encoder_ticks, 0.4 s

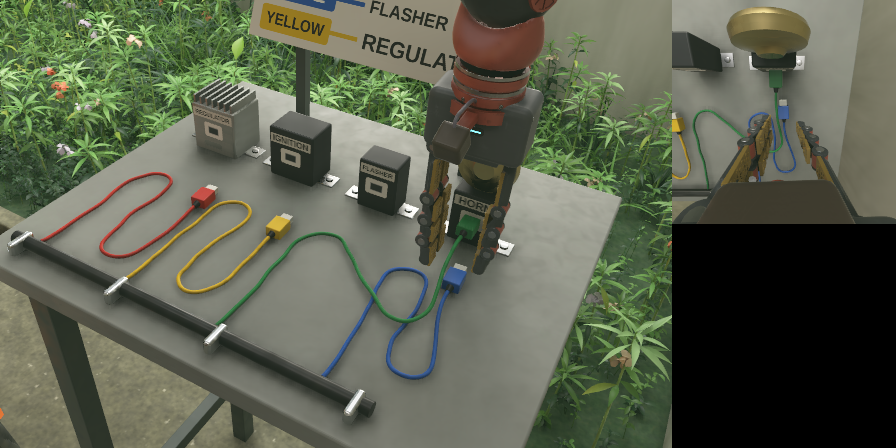R joints 18 36 25 75 0 43 -30, 665 -209 67, 0 0 -100, 20 -98 0, 40. Torso joints 262. Camera 163 -429 509, 63 47 -62, 62 -78 4
2256,2462,2336,2903,2048,2533,1709,40,262

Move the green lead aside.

2262,2470,2332,2894,2049,2539,1704,34,262
